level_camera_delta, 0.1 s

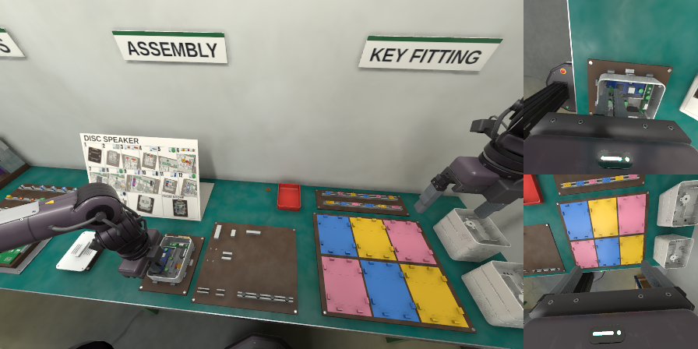R 393 341 237, 0 100 0, 99 0 -11, 110. L -304 593 213, 0 100 0, 9 0 100, 8. Base. Camera 646, 0 71 70, 100 0 0

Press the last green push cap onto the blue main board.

R500500500500500500500 L500506500500500500492 B500500500
